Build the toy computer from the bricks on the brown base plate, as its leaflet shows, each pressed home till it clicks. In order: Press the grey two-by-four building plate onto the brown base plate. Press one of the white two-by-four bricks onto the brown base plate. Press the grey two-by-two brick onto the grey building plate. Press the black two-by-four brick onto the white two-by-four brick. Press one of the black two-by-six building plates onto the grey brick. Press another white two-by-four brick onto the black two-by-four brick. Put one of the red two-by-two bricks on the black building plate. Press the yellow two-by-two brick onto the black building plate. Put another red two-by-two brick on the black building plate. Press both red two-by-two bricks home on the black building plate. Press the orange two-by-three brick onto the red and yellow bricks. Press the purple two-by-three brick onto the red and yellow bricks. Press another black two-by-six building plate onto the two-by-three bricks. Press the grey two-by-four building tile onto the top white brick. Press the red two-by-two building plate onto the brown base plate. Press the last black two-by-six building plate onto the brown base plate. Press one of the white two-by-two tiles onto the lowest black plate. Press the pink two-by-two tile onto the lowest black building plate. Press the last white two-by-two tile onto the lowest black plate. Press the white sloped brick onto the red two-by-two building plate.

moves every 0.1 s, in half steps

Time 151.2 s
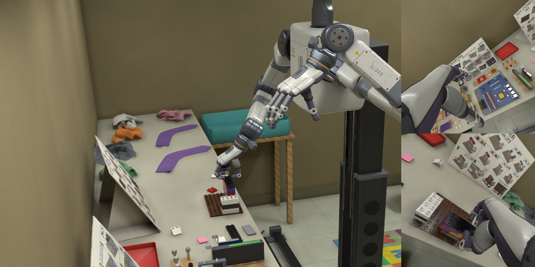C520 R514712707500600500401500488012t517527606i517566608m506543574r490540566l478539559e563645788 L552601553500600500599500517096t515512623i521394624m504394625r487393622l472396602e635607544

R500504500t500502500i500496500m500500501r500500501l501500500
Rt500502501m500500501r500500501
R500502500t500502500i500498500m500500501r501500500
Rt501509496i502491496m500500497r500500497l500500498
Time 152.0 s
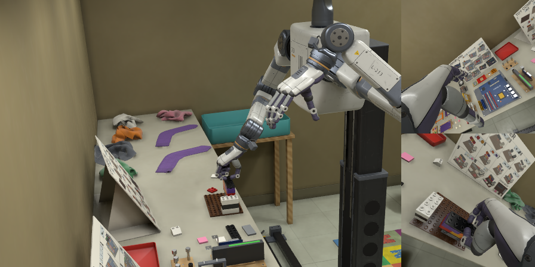C520 R514713707500600500401500488004t518533606i518560607m506544574r490540566l479539560e563645788 L552601553500600500599500517096t515512623i521394624m504394625r487393622l472396602e635607544

R500510500
R501516502
R501520502t500500501
R503526503i500501501
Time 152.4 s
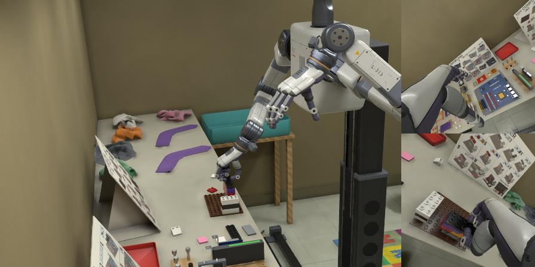C520 R513714707499600500401499488004t517533605i518561606m506543574r490540566l479539560e563645788 L552601553500600500599500517096t515512623i521394624m504394625r487393622l472396602e636607544

R504532505
R504536505
R507538505t500499502
R505538506t501501502i500498501m500500498r500500498l500500498e499506496
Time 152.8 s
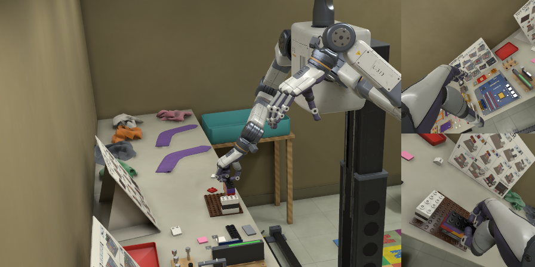C520 R514715707499600499401499488003t517534603i518561605m506543574r490540566l479539560e564645788 L552601553500600500599500517096t515512623i521394624m504394625r487393622l472396602e636607544

R505540506t501503501i501496500m500500497r500500497
Rt501505501i501493500m500500497l501500497
R504532505i501493500m500500497r500500497
R502502499t499504502m500500497r500500497l501501497
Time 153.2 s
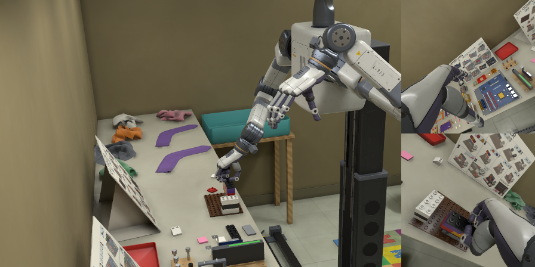C520 R513716707498600499401498488000t519537601i519561603m506543571r490540563l479539557e563645788 L552601553500600500599500517096t515512623i521394624m504394625r487393622l472396602e636607544

R498472494m500500497r500500497
R496468493m500500497r500500497l500500498
R498474494t499493504i499506504m500500503r500500502l500500502
hold
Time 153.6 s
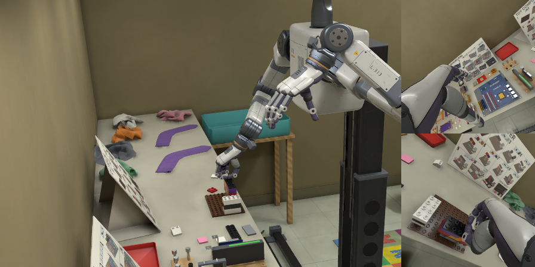C520 R513712706500600500401500488000t518539604i519556605m507543568r490540560l479540555e562645788 L551601553500600500599500517096t515512623i521394624m504394625r487393622l472396602e635607544

Rl500500502
Rm500500504r500500502l500500502
Rr500500502
Rl500500502
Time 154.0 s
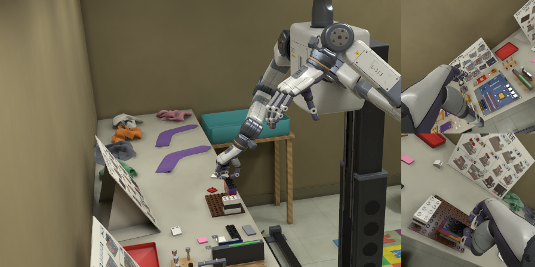C520 R513711706500600500401500488005t518533607i518562608m507543574r490540564l479540558e562645788 L552601553500600500599500517096t515512623i521394624m504394625r487393622l472396602e635607544

R497502500r500500502
hold
Rl500499501
hold
hold
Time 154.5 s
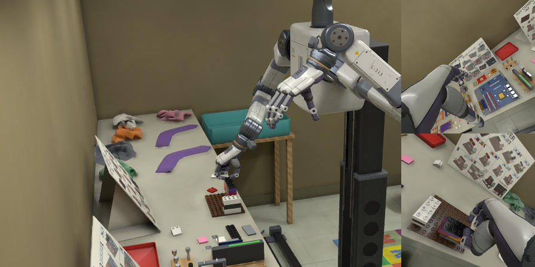C520 R513712706500600500401500488005t518532607i518562608m507543574r490540566l479539560e562645788 L552601553500600500599500517096t515512623i521394624m504394625r487393622l472396602e635607544

R504498486t499488500i498511500
R508496469500498500500t499487501i498513500
R515504443500496500500t499490500i498511499
R518514425500494500500t499495499e492544444
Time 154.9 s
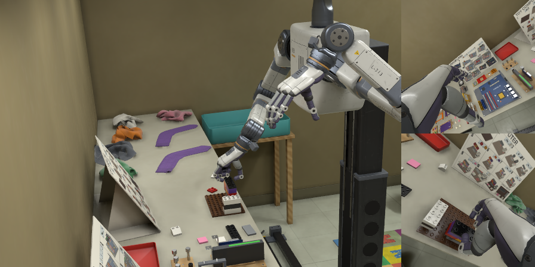C520 R515712699500600500401500486024t517520607i516575608m507543575r490540566l478539560e562648784 L552601553500600500599500517096t515512623i521394624m504394625r487393622l472396602e635607544

R522522411500492500500e490552430
R521524407500494500500e494550424
R524526404500494500500e499550418
R524524404500494500500e500542416
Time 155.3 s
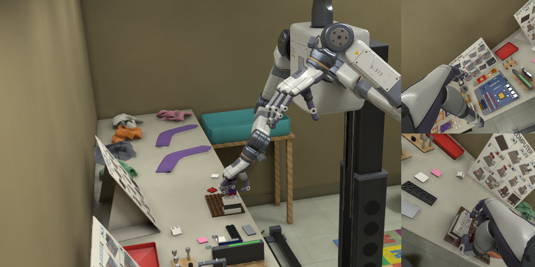C520 R519717681500600500402500482026t516519606i516575607m507543575r490540566l479539560e560658769 L552601553500600500599500517096t515512623i521394624m504394625r487393622l472396602e635607544

R524524407500494500500e501538418
R525522406500494500500e501534418
R524524404500492500500e502530415
R522524405500492500500e503524417
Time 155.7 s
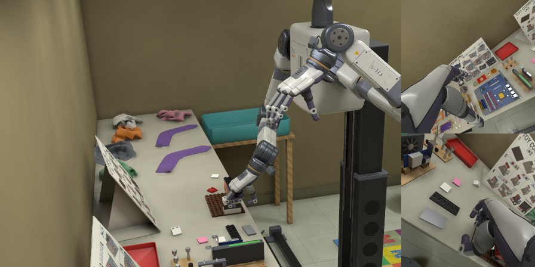C520 R524721662500600500403500477026t516519606i516575607m507543575r490540566l479539560e561665753 L552601553500600500599500517096t515512623i521394624m504394625r487393622l472396602e635607544

R520528418500494500500e502518425
R517532431498494501500
R511534457
R506532479499496498500
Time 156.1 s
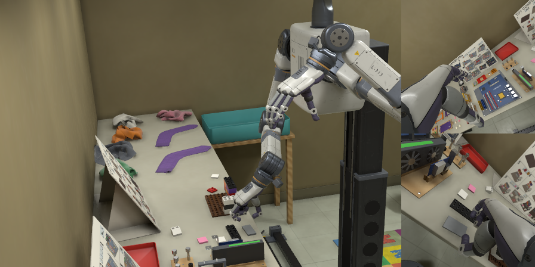C520 R527727650500600500403500474026t516519606i516575607m507543575r490540566l479539560e561668740 L552601553500600500599500517096t515512623i521394624m504394625r487393622l472396602e635607544

R502522496
hold
hold
hold
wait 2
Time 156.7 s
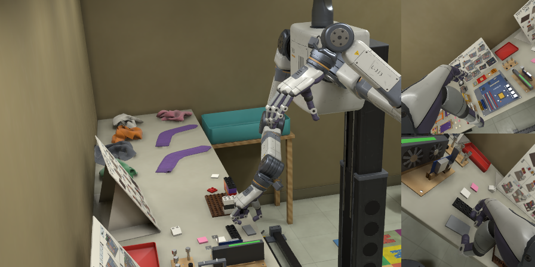C520 R527729650501600500404501473026t516519606i516575607m507543575r490540566l479539560e562668739 L552601553500600500599500517096t515512623i521394624m504394625r487393622l472396602e635607544

hold
R503498500
hold
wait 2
R500510500t500501500
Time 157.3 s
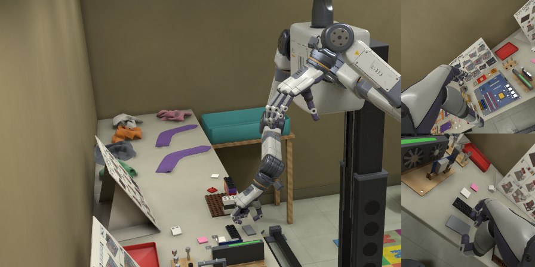C520 R527729650501600500404501473026t516519606i516575607m507543575r490540566l479539560e562668739 L552601553500600500599500517096t515512623i521394624m504394625r487393622l472396602e635607544

R500520500t500502500i500497499m500500499
R500526500i500498500m499500500
R500526500t500502500i500497500m500500499
R500522500t500499500i500500501m500501500
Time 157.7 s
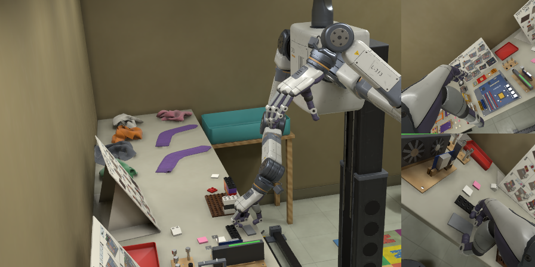C520 R527733650501600500404501473023t516520606i517573607m506543574r490540566l479539560e562669738 L552601553500600500599500517096t515512623i521394624m504394625r487393622l472396602e635607544

R501516502t500502500i500497500m500500499r500500499l500501499
R500510500t501500500i500501500m500500501r499500500l500501500
hold
Rr500500501
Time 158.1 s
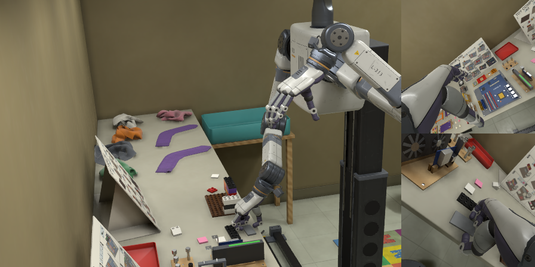C520 R527736650501600500404501473022t517521606i517573607m506543574r490540566l478540559e563669738 L552601553500600500599500517096t515512623i521394624m504394625r487393622l472396602e635607544

hold
hold
Rt500505500i500495500
hold
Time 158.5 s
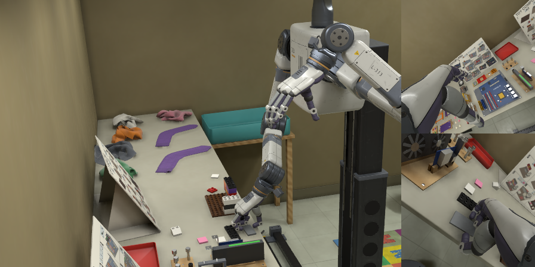C520 R527736650501600500404501473019t517523606i517571608m506543575r490540566l478540560e563669738 L552601553500600500599500517096t515512623i521394624m504394625r487393622l472396602e635607544

Ri500495500
Ri500495500
Rt500501500i500495500
Rt500499499i500498499m500500499
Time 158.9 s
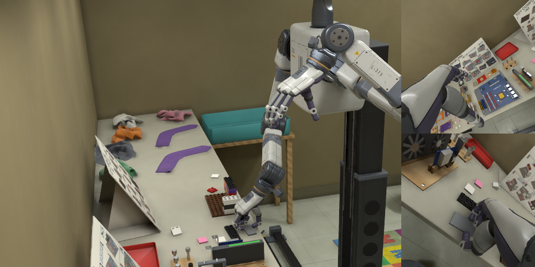C520 R527736650501600500404501473016t517524607i517567608m506543575r490540566l478540560e563669738 L552601553500600500599500517096t515512623i521394624m504394625r487393622l472396602e635607544

Rt500503499i501496498m500500497r500500498l501500498
Rt500507497i501493496r500500497
Rt501508498m500500497r500500497l501500497
Rt501510497i502490496m500500497r500500497
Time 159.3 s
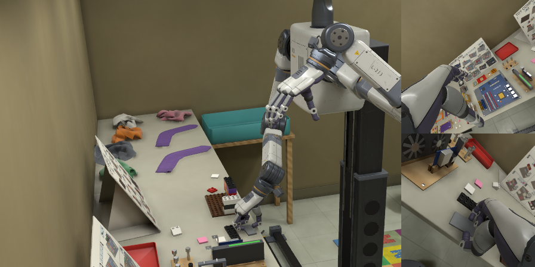C520 R527736650501600500404501473015t517525606i517567608m506543571r490540563l479540557e563669738 L552601553500600500599500517096t515512623i521394624m504394625r487393622l472396602e635607544

Rm500500497r500500497l500500498
Rm500500497r500500497l500500498
R500494500501498502500m500500497r500500497l500500498
R501482502501494502500
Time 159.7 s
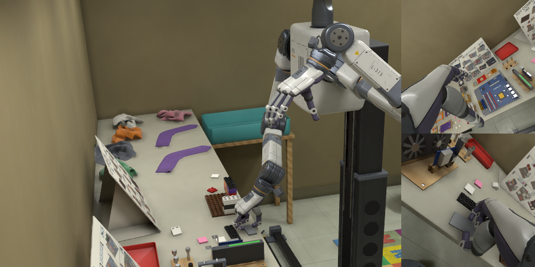C520 R527735650500600500404500472015t517525607i518567608m506544567r490540560l479540554e563669738 L552601553500600500599500517096t515512623i521394624m504394625r487393622l472396602e635607544

R498468504498486501500m500500497r500501497l500501498e478490524
R496462508500472500500
R492460515500462500500
R491464518500458500500m500501498r499501499l500501498
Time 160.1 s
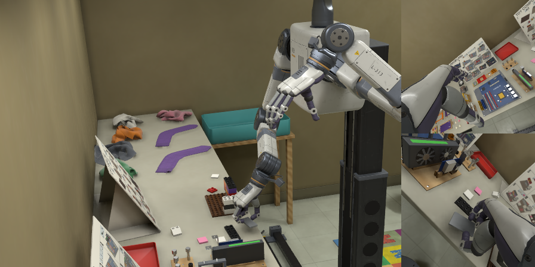C520 R526728652500600500411500455015t517525607i518567608m506544565r490541557l479541553e557666744 L552601553500600500599500517096t515512623i521394624m504394625r487393622l472396602e635607544

R487466524499456498500
R486470527499456498500
R485474531500458500500m500501499r500501499
R485478531500456500500e443454553
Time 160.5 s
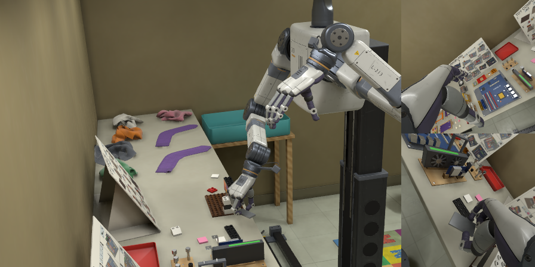C520 R524722657500600500428500431016t517525607i518567608m506545563r490542556l478542551e548660755 L552601553500600500599500517096t515512623i521394624m504394625r487393622l472396602e635607544

R484480534500456500500e440448550
R480482535499456498500
R481484537499458498500
R481486537499458498500
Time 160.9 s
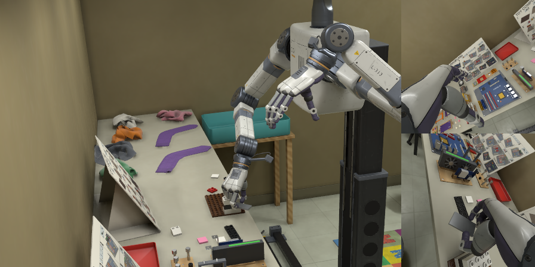C520 R520719664500600500451500413016t517525607i518567608m506545563r490542556l478542551e537649765 L552601553500600500599500517096t515512623i521394624m504394625r487393622l472396602e635607544

R483488535500458500500
R483488535502458499500
R481488537502456499500
R481488537499456498500
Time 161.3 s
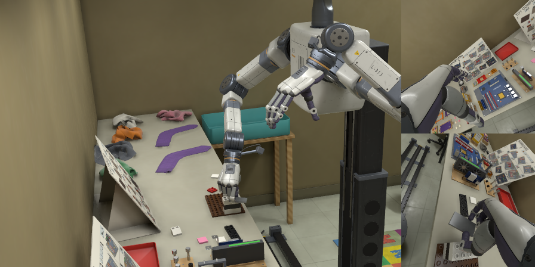C520 R517716671500600500479500402016t517525607i518567608m506545563r490542556l478542551e527636770 L552601553500600500599500517096t515512623i521394624m504394625r487393622l472396602e635607544

R481488537499456498500
R484488537499458498500e427400485
R483492535502460499500e430402473
R481500534502466499500e443418467
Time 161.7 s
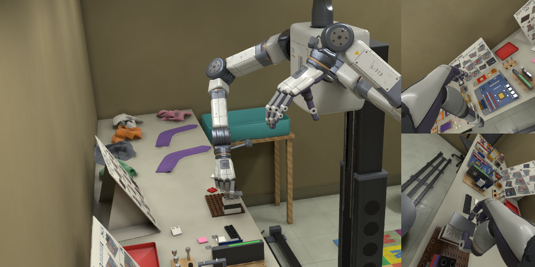C520 R513714678500600500507500400016t517525607i518567608m506545563r490542556l478542551e514619768 L552601553500600500599500517096t515512623i521394624m504394625r487393622l472396602e635607544

R485510526502474499500e467454473
R492516515
R498518507
hold
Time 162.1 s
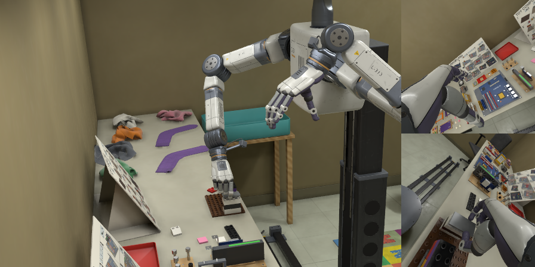C520 R512717681501600500515500401016t517525607i518567608m506545563r490542556l478542551e510614765 L552601553500600500599500517096t515512623i521394624m504394625r487393622l472396602e635607544

hold
hold
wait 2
R500502500e507510505
R501506502500502500500e511516509
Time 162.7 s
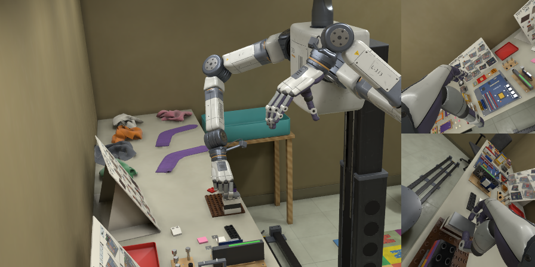C520 R512717681501600500515500401016t517525607i518567608m506545563r490542556l478542551e510614765 L552601553500600500599500517096t515512623i521394624m504394625r487393622l472396602e635607544

R501510502e513520510
R501510502e511516507
hold
hold
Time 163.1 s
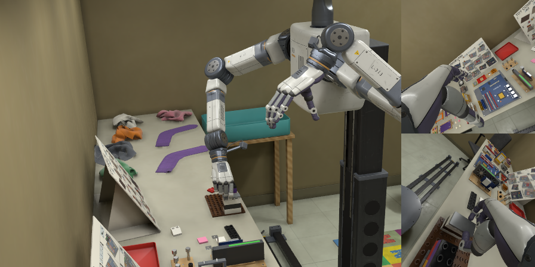C520 R512719681501600500514500401016t517525607i518567608m506545563r490542556l478542551e512617767 L552601553500600500599500517096t515512623i521394624m504394625r487393622l472396602e635607544

Rt502510496i501491497r500501499
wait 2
R500502500t501505498i501495498
Rt500499500i500499500r500499500
R500500500t500498500i500502500
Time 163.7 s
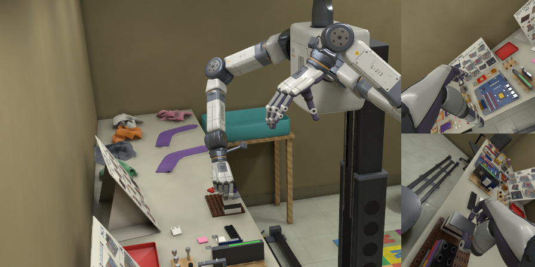C520 R512719681501600500514500401016t517525607i518567608m506545563r490543556l478542551e512617767 L552601553500600500599500517096t515512623i521394624m504394625r487393622l472396602e635607544

R500498500t499495500i499504500
R500490500t499496500i499505500
R500484500m500499503r500499502l500499502
R504486502m500498507r500499506l500499503
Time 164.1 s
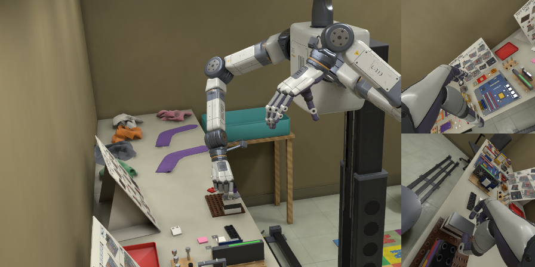C520 R512717681501600500514500401023t516521607i517572608m506545563r490542556l478541551e512616767 L552601553500600500599500517096t515512623i521394624m504394625r487393622l472396602e635607544

R510494502t500501500m500498507r500499505l501497504
R513498503m500499507l501499505
R513498503m500500505r500500502
R508500501r500500502l500500503
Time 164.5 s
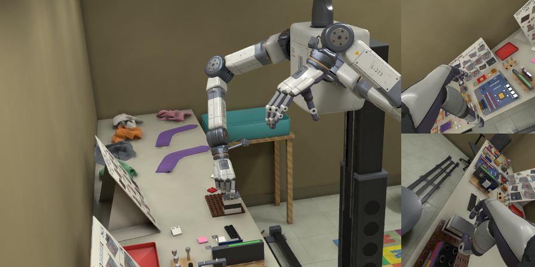C520 R514716682501600500514500401021t516521607i517572608m506543572r490541562l479539557e513616768 L552601553500600500599500517096t515512623i521394624m504394625r487393622l472396602e635607544

Rr500500502
Rm500500501r500500502l500500502
Rr500500502
Rr500500502
Rt501511500i501489500
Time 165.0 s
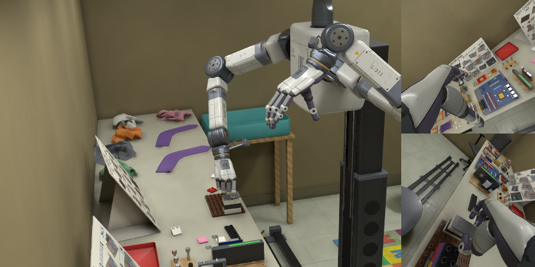C520 R514716682501600500514500401021t516522607i517572608m506543574r490541565l478539559e513616768 L552601553500600500599500517096t515512623i521394624m504394625r487393622l472396602e635607544

Rt501505498i501495498m500500499
R500502500t500503500i500496500m500501500
R500504500t500500499i500497499
Rt500505498i501490497m500500498r500500498l501500498
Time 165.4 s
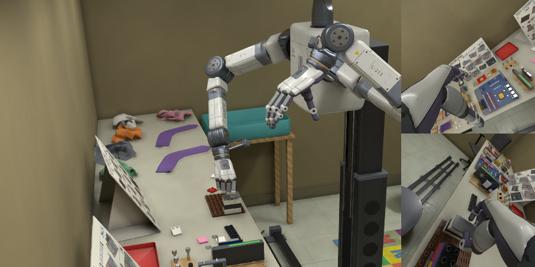C520 R514717682501600500514500401012t517527606i517566607m506544574r490541565l478539559e513617768 L552601553500600500599500517096t515512623i521394624m504394625r487393622l472396602e635607544

R500504500t501502500i501496500m500500501r500500501l501500500
Rt501503501m500500501
Rt500501501i500500501m500500501r500500501l500500501
Rt500507497i501492497m500500497r500500498l500500498
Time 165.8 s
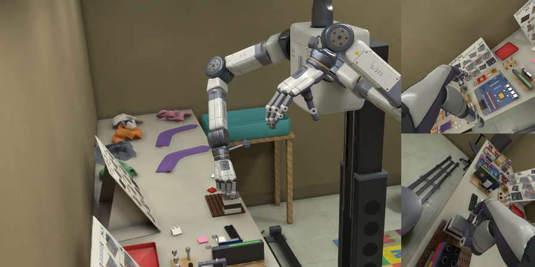C520 R514717682501600500514500401006t518531606i518561607m506544574r490540566l479539559e513617768 L552601553500600500599500517096t515512623i521394624m504394625r487393622l472396602e635607544

Rt500500499i500499500m499500500r499500500l500499500
Rt500499501i499503501m500500501r500500501l500500501
hold
R501504502
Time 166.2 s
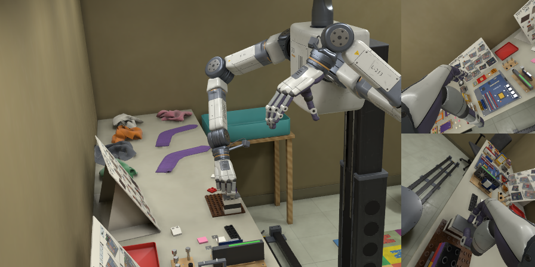C520 R514717682501600500514500401005t518532606i518561607m506544574r490540566l479539560e513617768 L552601553500600500599500517096t515512623i521394624m504394625r487393622l472396602e635607544

R501508502
R501514502
R500516500
R500520503i500501501
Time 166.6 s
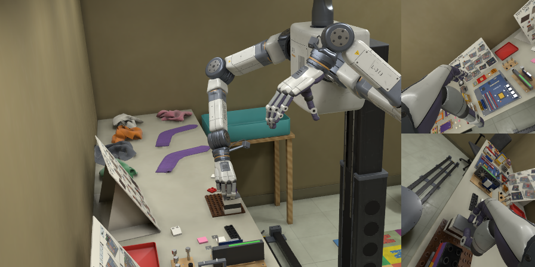C520 R514718682501600500514500401005t518532606i518561606m506544574r490540566l479539560e513618768 L552601553500600500599500517096t515512623i521394624m504394625r487393622l472396602e635607544

R500524506t500500501
R501528507i499502503
R501530507i499502503
R501528507t500501501i500499501m500500499r500500499l500500499
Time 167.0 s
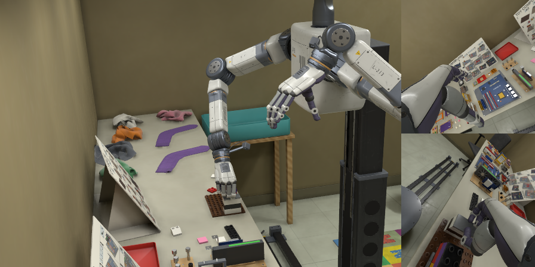C520 R514719682500600499514499401003t517534604i518561605m506544574r490540566l479539560e513618767 L552601553500600500599500517096t515512623i521394624m504394625r487393622l472396602e636607544

R501530507t500503500i500498501m500500497r500500497l500500497
Rl501500497
R501524507m500500497r500500497
R501498504t501501502m500500497r500500497l501501497
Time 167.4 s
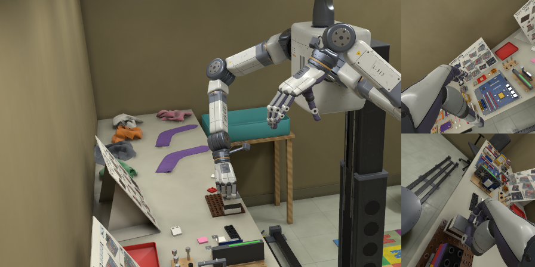C520 R514720681500600499513499401000t517536602i519559603m507544571r490540563l479539557e513619767 L552601553500600500599500517096t515512623i521394624m504394625r487393622l472396602e636607544

R499472498m500500497
R497470497i500499502m500500497r500500497l500500498
R499480496t499495502i499503502m500500505r500500505l500499505
Rl500499505
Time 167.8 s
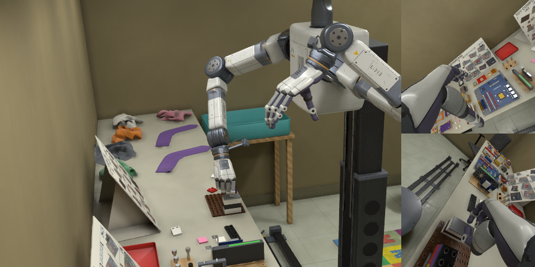C520 R514716681501600500514500401000t518536605i518559607m507543569r491540561l479539556e513617768 L551601553500600500599500517096t515512623i521394624m504394625r487393622l472396602e635607544

Rr499501504
Rt500499501r499500501l500500501
Re504504505
Re521526516
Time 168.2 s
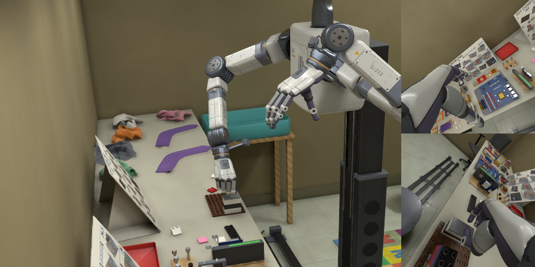C520 R514716681501600500514500401005t517532607i518562608m507544574r490540566l479539560e513617768 L552601553500600500599500517096t515512623i521394624m504394625r487393622l472396602e635607544

R500500500e537544526
Re546550530
Re546550524
Re548550520
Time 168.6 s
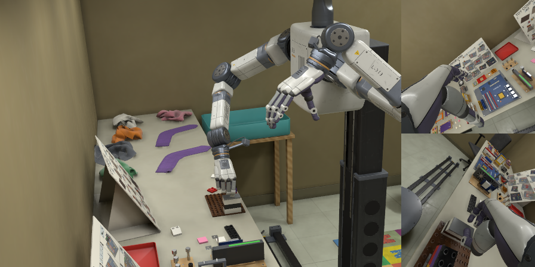C520 R514715681501600500514500401005t517533607i518562608m507544574r490540566l479539560e521626773 L552601553500600500599500517096t515512623i521394624m504394625r487393622l472396602e635607544

Re548550517
Re550550513
Re552550509
Re551548504
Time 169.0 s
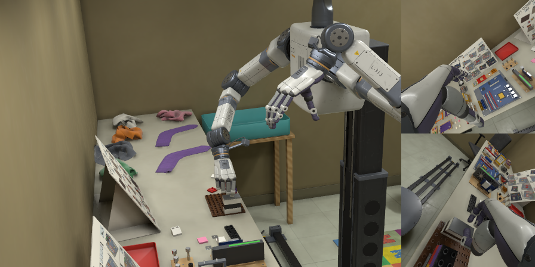C520 R514715681501600500514500401005t517533607i518562608m507544574r490540566l479539560e530635776 L552601553500600500599500517096t515512623i521394624m504394625r487393622l472396602e635607544

Re552548500
Re554548496
Re556550492
R500500500e557550486
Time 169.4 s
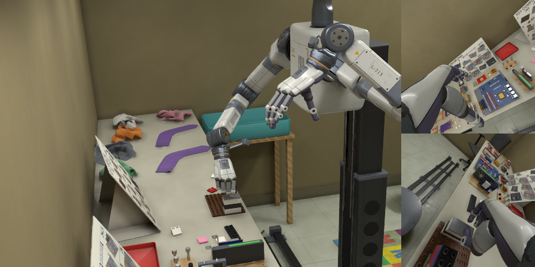C520 R514716681501600500514500401005t517533607i518562608m507544574r490540566l479539560e541645775 L552601553500600500599500517096t515512623i521394624m504394625r487393622l472396602e635607544

Re557550481
Re559548477
Re552542475
hold
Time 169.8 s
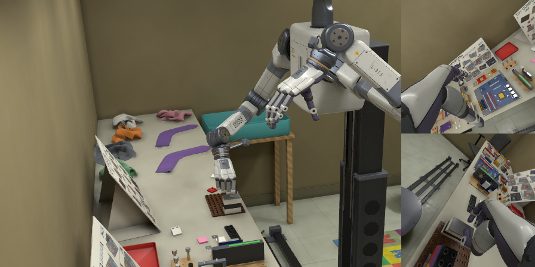C520 R514715681501600500514500401005t517533607i518562608m507544574r490540566l479539560e552654771 L552601553500600500599500517096t515512623i521394624m504394625r487393622l472396602e635607544

hold
hold
hold
R498484501t500495500i500504500
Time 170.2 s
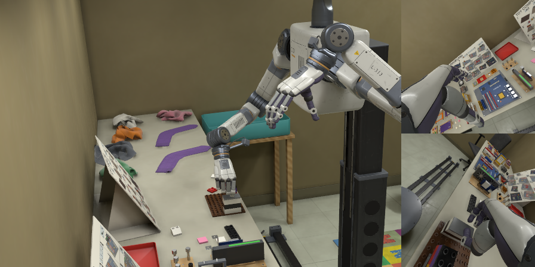C520 R514715681501600500514500401005t517532607i518562608m507544574r490540566l479539560e553655770 L552601553500600500599500517096t515512623i521394624m504394625r487393622l472396602e635607544

R498470510500498500500t499488500i498513499
R487472537498490501500t499488501
R477490566500482500500t499491501
R468504592500478500500t500496499
